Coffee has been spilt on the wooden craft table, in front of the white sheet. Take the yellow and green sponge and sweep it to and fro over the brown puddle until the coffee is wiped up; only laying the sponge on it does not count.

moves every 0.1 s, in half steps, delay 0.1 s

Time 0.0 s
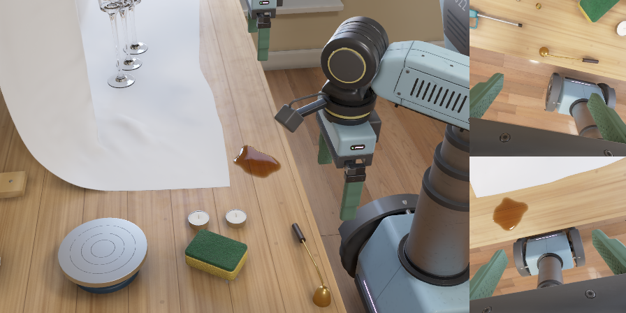C539 R510652530500600500488500599110e541608597 L532647413500600500487500599110e601604388

hold
R499500504 L495502503500498500500
R501500508 L489506507498494502500
R500500516 L478514515497486506500
R500500526 L466522524495476507500
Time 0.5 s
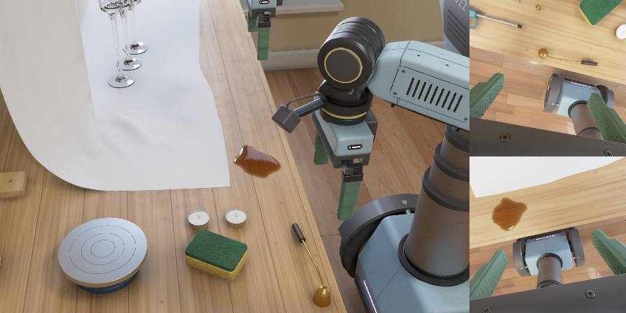C539 R510652531499600500488500599110e542608598 L531648414499600499484501599110e600604388

R498500540 L453530532493470509500
R499500552 L440540538492466511500
R500500561 L436548541492466511500
R499500566 L436552541492466511500
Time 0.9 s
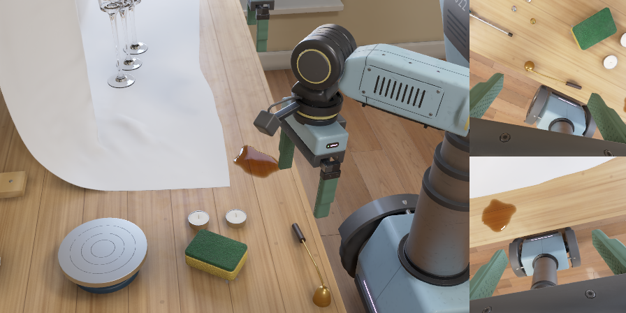C539 R510652541499600500488500599110e543608605 L520656421493599493462504592110e593605392

R498500570 L436556541492464511500
R500500571 L440558540494464511500
R499500564 L442562536494464513500
R500500559 L445566535492464513500
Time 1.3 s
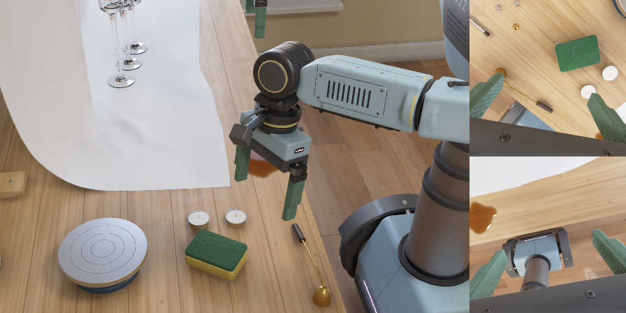C539 R510652555499600500488500599110e548609617 L507668429488598485439505579110e580608401

R499500550 L449568533492464511500e450520554
R500500544 L456566528492466511500e454526552
R499500534 L465556521492468511500e463528545
R500500528 L473550516492468511500e470528540
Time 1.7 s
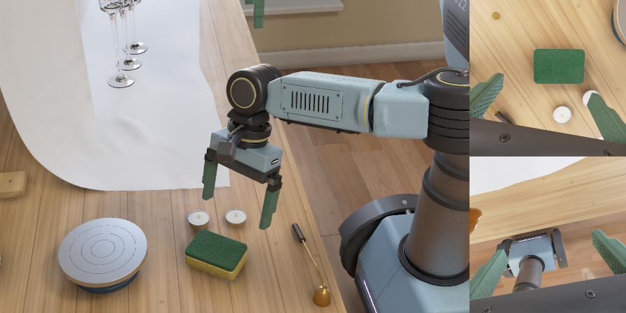C539 R510652566499600500488500599110e553610625 L496682436485596476420503560110e569613412

R499500520 L482536510495474509500e480520529
R500500512 L489524507497484506500e489510519
R501500506 L494510503497492504500e495506509
R500498502 Le497502504
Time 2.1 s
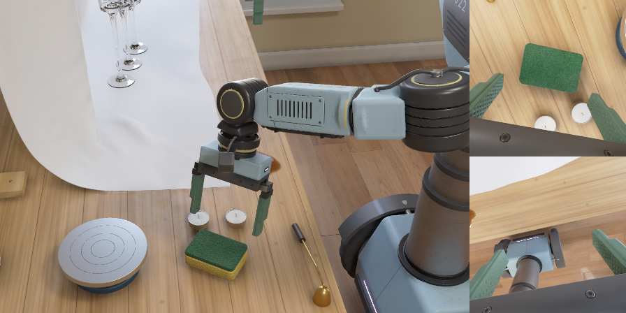C539 R510652569500600500488500599110e555611627 L492689438485594470411500546110e564618419

hold
hold
L500502498
L497508494
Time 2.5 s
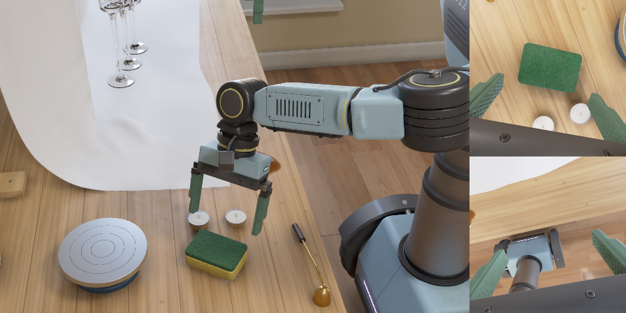C539 R510652570500600500488500599110e555610628 L492689438484594469411500546110e564618420

L492516485
L485532476500498500500
L482544471
L485548476
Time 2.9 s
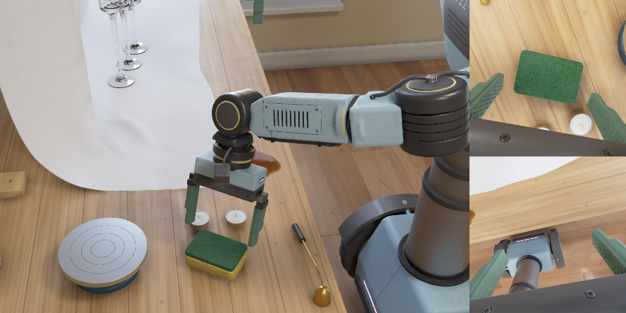C539 R510652570500600500488500599110e555610628 L490694434485594469411500545110e563620420

L490542484
L495532493
L496520497500500500472
L500510500
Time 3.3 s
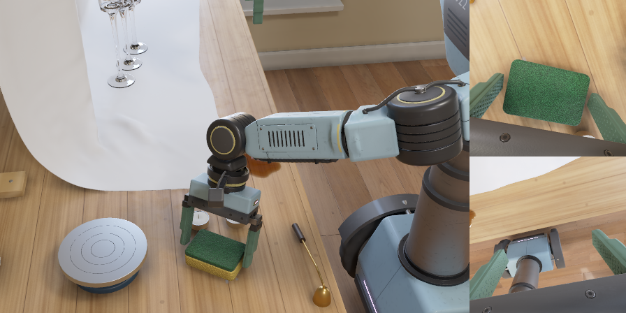C539 R510652570500600500488500599110e555610628 L488702431485594469411500545110e563626423

L500504500
hold
L500502500500500500497
hold
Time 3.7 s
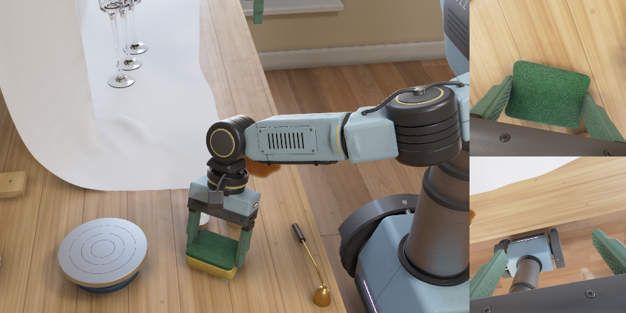C539 R510652570500600500488500599110e555610628 L488703431485594469411500545082e562627423

hold
hold
hold
L500494500
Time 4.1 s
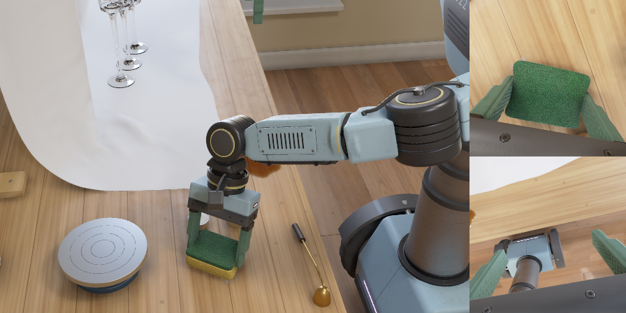C539 R510652570500600500488500599110e555610628 L488703431485594469411500545082e562627423

L502486502
L503474505500502500500
L507464511500506500500
L513454522500514500500
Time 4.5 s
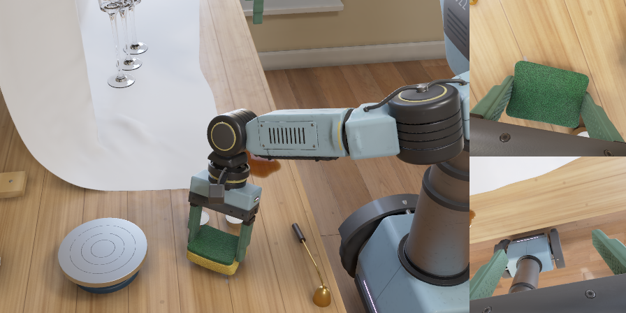C539 R510652570500600500488500599110e555610628 L489699432484594469411500546082e563625422

L521450535500522500500
L530456547500530500500
L537464556502534500500
L540472562500536500500
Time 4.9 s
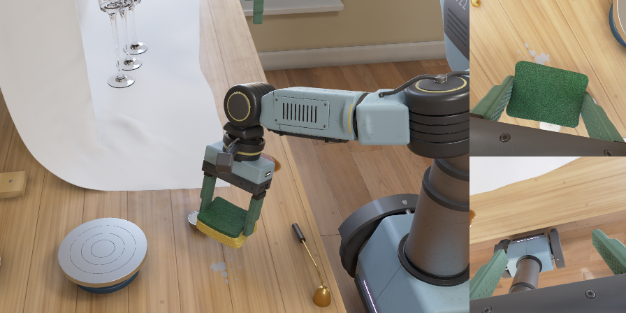C539 R510652570500600500488500599110e555610628 L494689440479594473421500561082e565618417

L541482564500538500500
R500500500 L543492569500538498500
L543502569500536498500
L541510566500536500500e497490506
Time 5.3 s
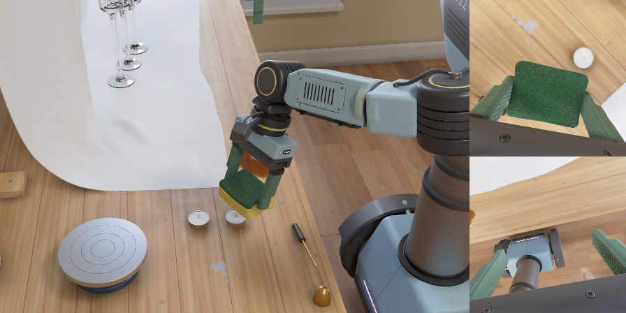C539 R510652570500600500488500599110e555610628 L503686455472594480441500581082e568615414

L541518564500536500500e497494506
L540524562500536498500e495506507
Re500494500 L536530560500536498500
L531536549502536500500
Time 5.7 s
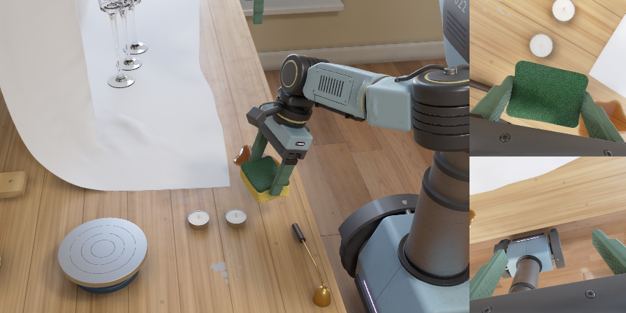C539 R510652570500600500488500599110e555611628 L511690468468594487465500594082e567615415

L525542540502536500500
L518542527500530500500
L511536522500522500500
L508530513500514500500
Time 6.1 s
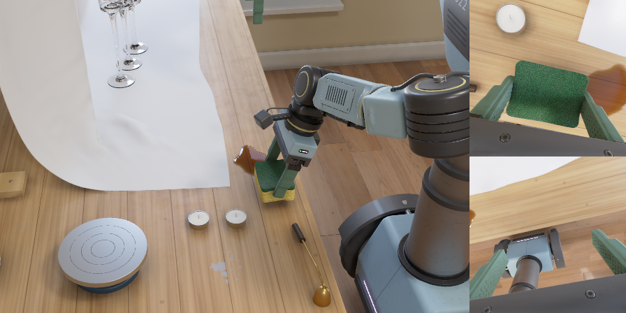C539 R510652570500600500488500599110e555610628 L516698476466594496488500599082e566618417

L505526507
L501518504502502500500
L502512502
hold
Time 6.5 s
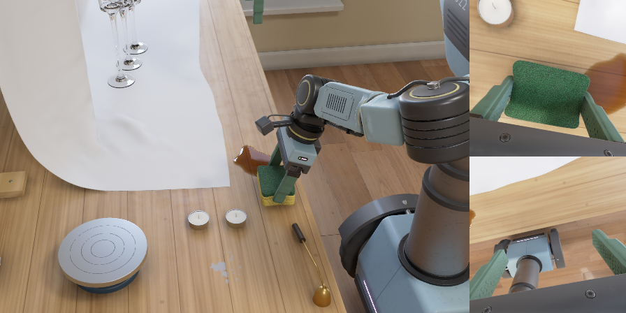C539 R510652570500600500488500599110e555610628 L517703478465594498493500600082e565622418

hold
L500504500
hold
L501504504
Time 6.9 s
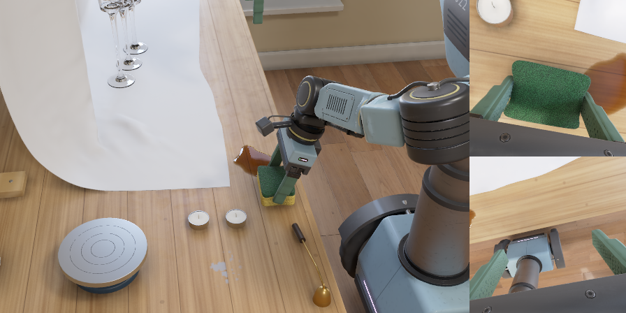C539 R510652570500600500488500599110e555610628 L517703478465594498493500600082e565622418

L505504519
L507502539
L503502565500500498500
L498502585
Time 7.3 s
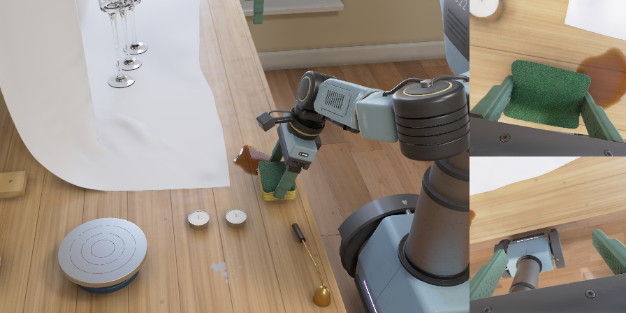C539 R510652570500600500488500599110e555610628 L518703483465594498493500600082e563622420

L495502592
L495502594
L495504592
L493502592
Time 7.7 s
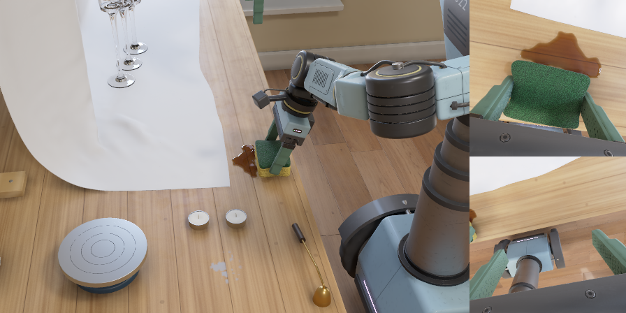C539 R510652570500600500488500599110e555610628 L516703502466594497493500600082e557624436

L483502576
L475502551
L471502508
L472502470
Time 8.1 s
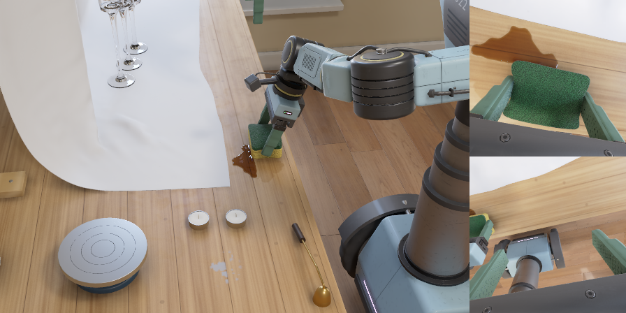C539 R510652570499600500488500599110e555610628 L512703514466594497493500600082e554627450

L483502435
L496502413
L504502404
L503504406
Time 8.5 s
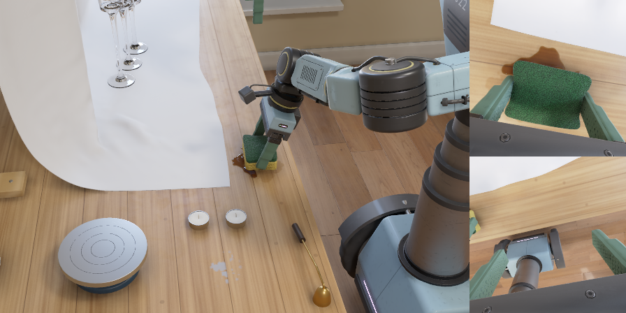C539 R510652570500600500488500599110e555610628 L510703501466594498493499600082e555626441

L493504420
L480502445
L470502484
L466502524
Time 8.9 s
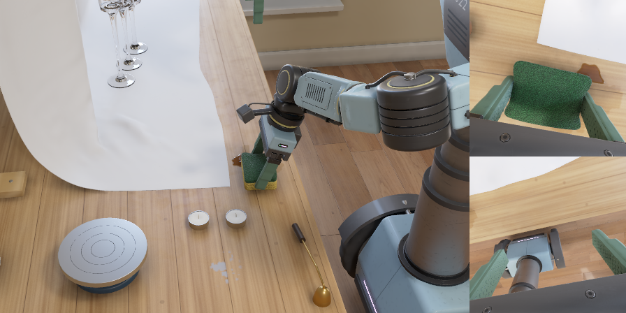C539 R510652570499600500488500599110e555610628 L508703488466594498493499600082e560624428

L475502561
L486502585
L493502594
L497502592
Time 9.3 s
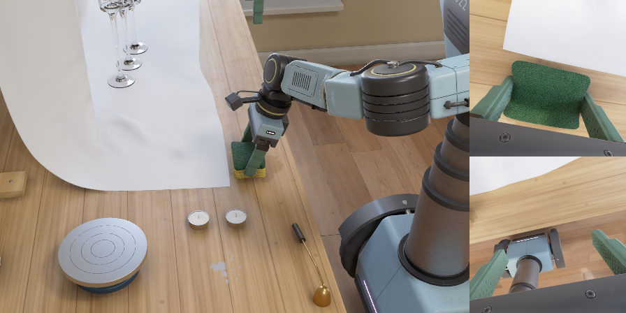C539 R510652570500600500488500599110e555610628 L503703501466594497493500600082e556626439

L509502578
L522502556
L531502512
L532502474
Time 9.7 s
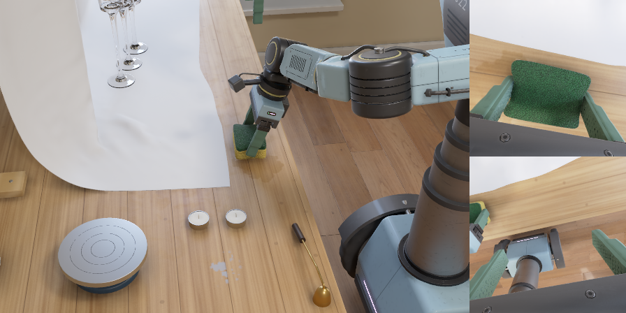C539 R510652570500600500488500599110e555610628 L506703515466594497493500600082e554627452

L523502437
L512502415
L507504404
L505504404
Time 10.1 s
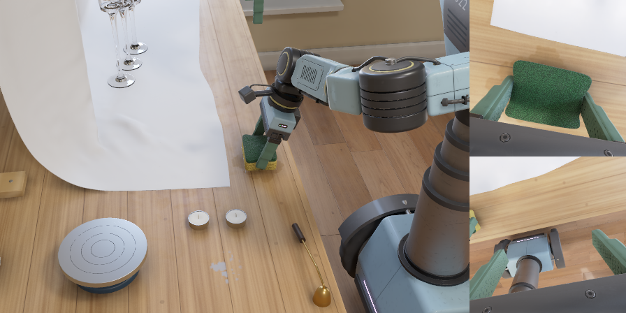C539 R510652570500600500488500599110e555610628 L510703501466594498493499600082e555626441

L505502404
L505502406
L505502422
L504504444
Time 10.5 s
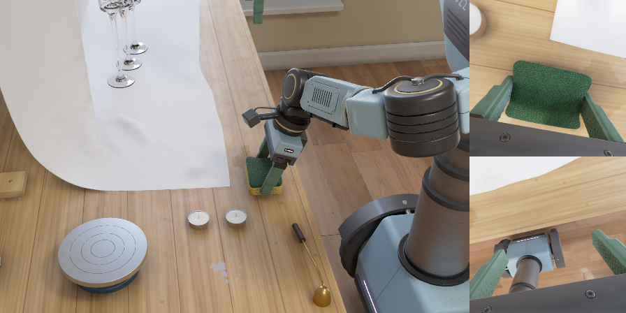C539 R510652570500600500488500599110e555610628 L512703481466594499493499600082e563623422

L503504466
hold
hold
hold
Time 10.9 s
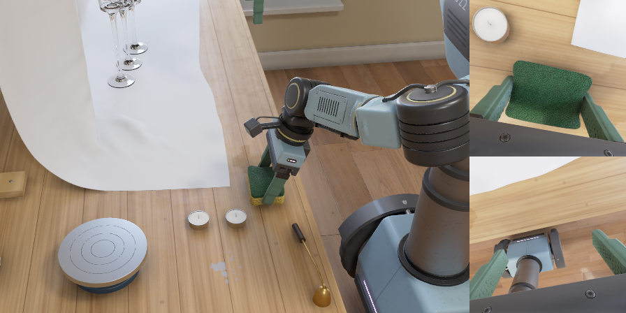C539 R510652570500600500488500599110e555610628 L512703477466594498493499600082e565623419

L501498496
L499490496e500486498
L497478492498496500500
L493464489500492500500
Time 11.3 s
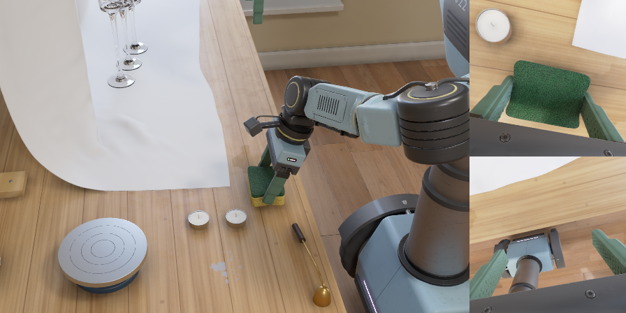C539 R510652570500600500488500599110e555610628 L512702477466594498493500600082e565622419

L489454478500486500500
L482448467500478500500
L476452454500470500500
L469458445500466500500
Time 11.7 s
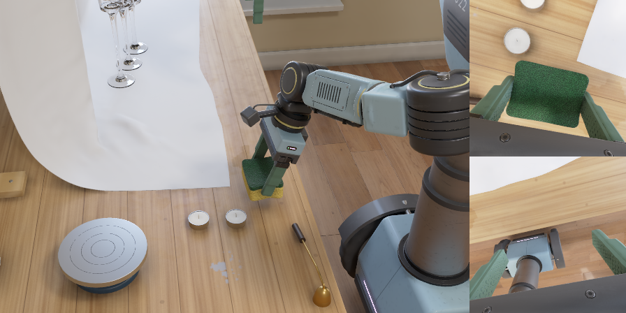C539 R510652570500600500488500599110e555611628 L509692471466594494480500598082e566617417

L465468436500464500500
L463478432498462500500
L463490432498462500500
L463498432500464500500
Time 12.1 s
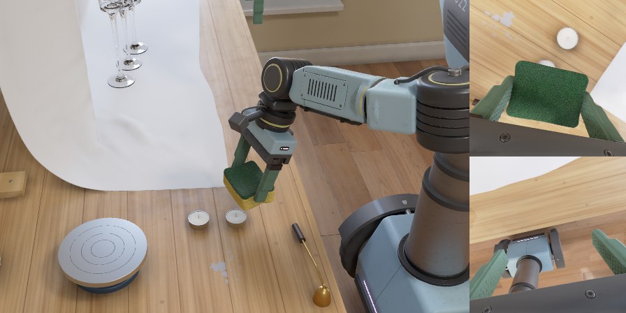C539 R510652570500600500488500599110e555611628 L502686458470594484454500589082e567614414

L463508430500464500500
L465516432500462500500
L466524439500462500500
L471530445500464502500
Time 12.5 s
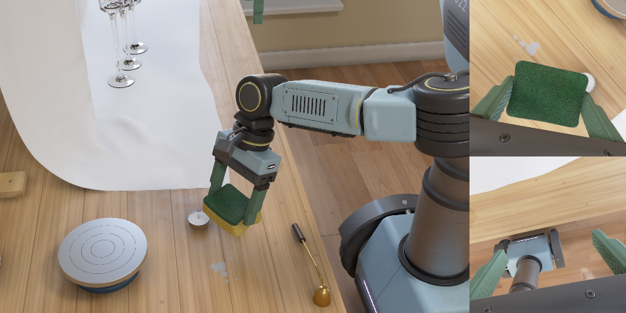C539 R510652570500600500488500599110e555611628 L494688443476594477431500573082e567616415

L478536455498466502500
L481538463498466500500
L486536474500470500500
L491534481500478500500
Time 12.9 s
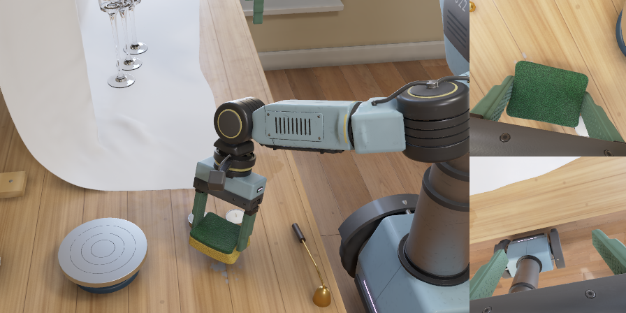C539 R510652570500600500488500599110e555611628 L489696433483594471415500553082e564622419

L496528487500486502500
L497524495
L498516498
L500510498
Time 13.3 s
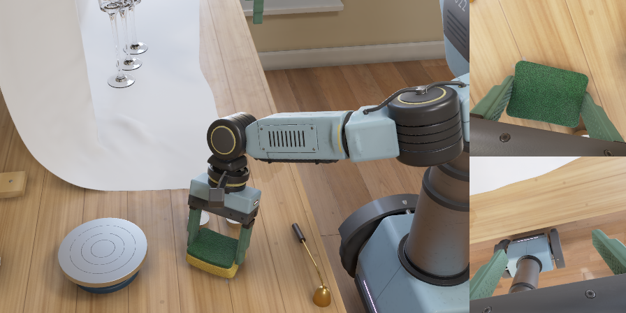C539 R510652570500600500488500599110e555611628 L488702431484594470411500545082e563626422

L500504498
hold
L500502500
hold
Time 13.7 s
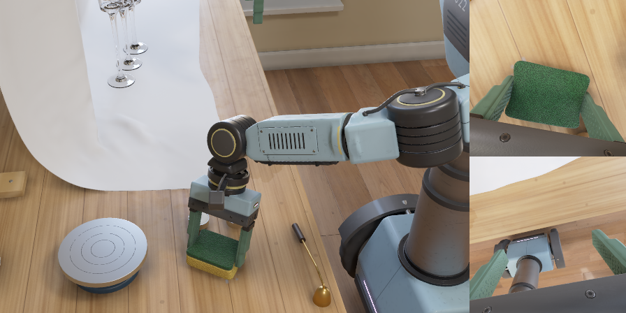C539 R510652570500600500488500599110e555611628 L488703431484594470411500545082e563627423

hold
hold
L500500500500500500526
hold
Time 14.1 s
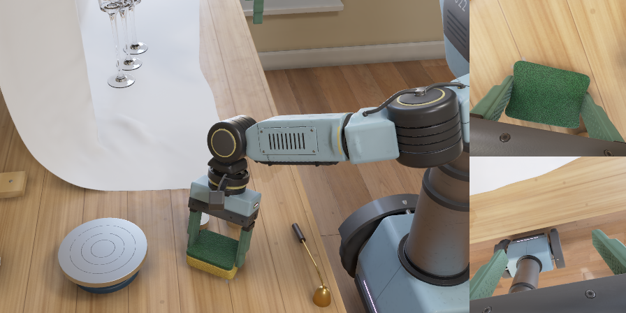C539 R510652570500600500488500599110e555611628 L488703431484594469411500545082e563627423

hold
hold
hold
hold
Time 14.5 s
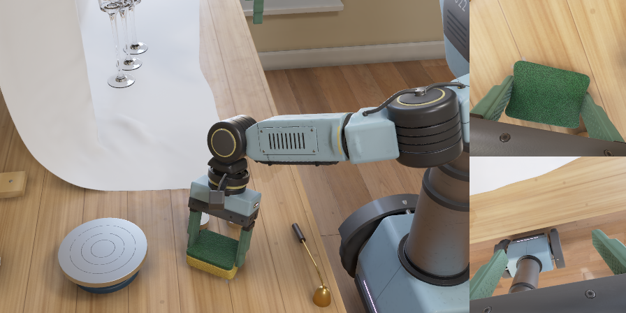C539 R510652570500600500488500599110e555611628 L488703431484594469411500545082e563627423

hold
hold
hold
hold
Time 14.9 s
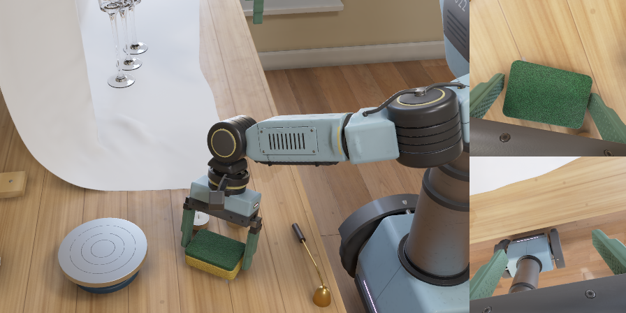C539 R510652570500600500488500599110e555611628 L488703431484594469411500545108e563627423

L500496500
L500486500
L500466502
L503446506
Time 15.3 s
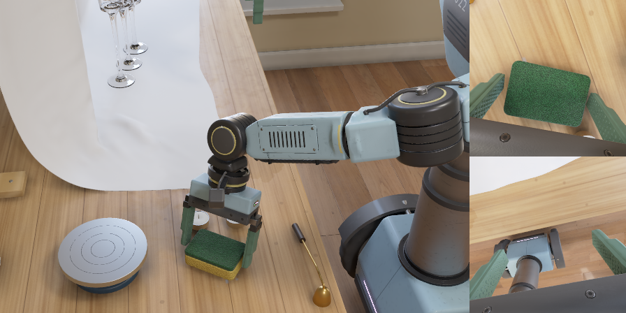C539 R510652570500600500488500599110e555611628 L488701431484594470411500545108e563626422

L508428515
Re500500500 L512418526e503448492
L518420533
L521432539
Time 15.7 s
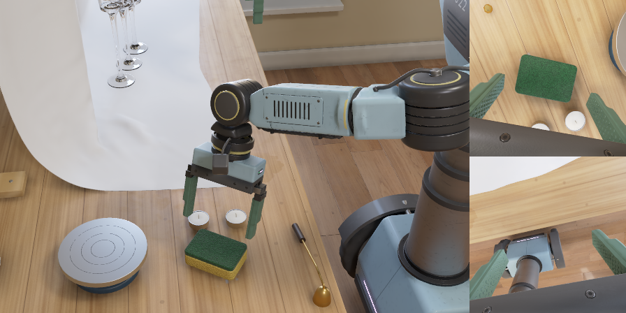C539 R510652570500600500488500599110e555611628 L490685435484594470411499545108e564618420

L519452535
L512470526
L508486515
L503496506500500498500
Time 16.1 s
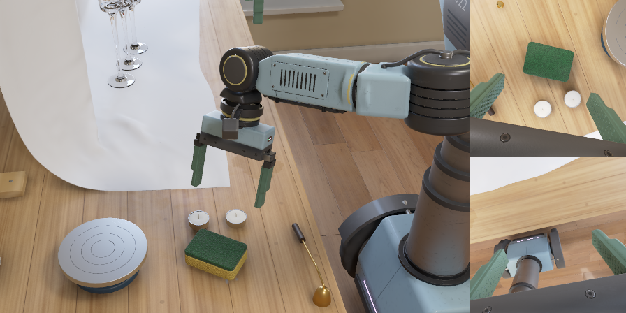C539 R510652570500600500488500599110e555611628 L494675442484594470411499545108e564611420

hold
hold
L500500500
hold
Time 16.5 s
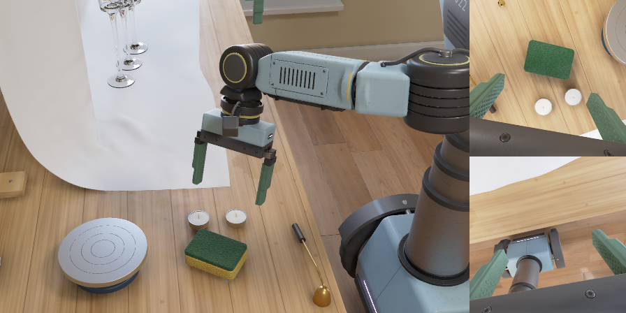C539 R510652570500600500488500599110e555611628 L494675442485594470411500545108e564611420

hold
hold
hold
hold
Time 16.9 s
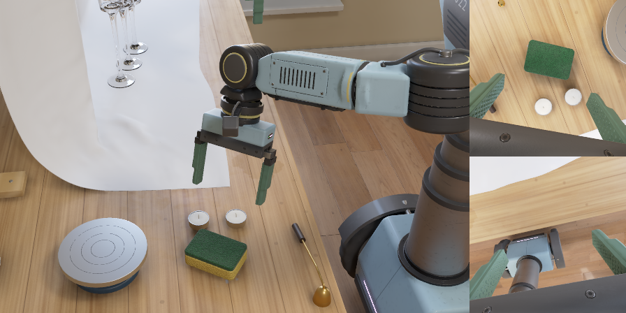C539 R510652570500600500488500599110e555611628 L494675442485594470411500545108e564611420

hold
hold
hold
hold
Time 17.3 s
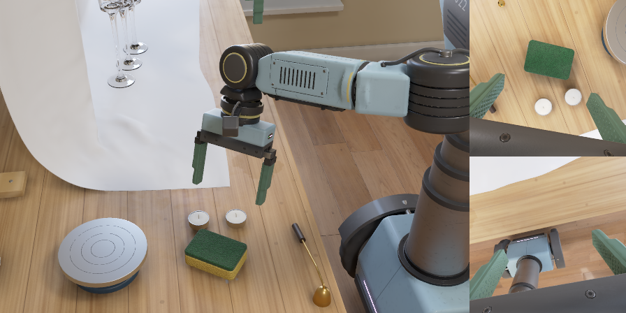C539 R510652570500600500488500599110e555611628 L494675442485594470411500545108e564611420

hold
hold
hold
hold
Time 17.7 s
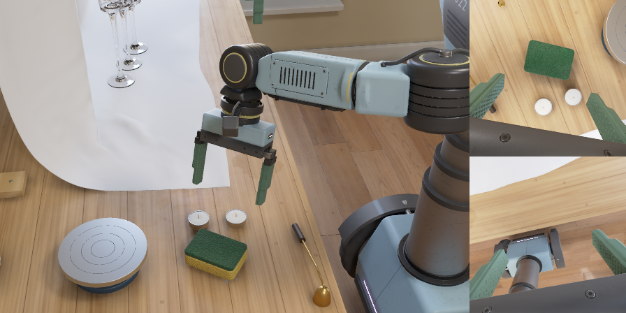C539 R510652570500600500488500599110e555611628 L494675442485594470411500545108e564611420

done
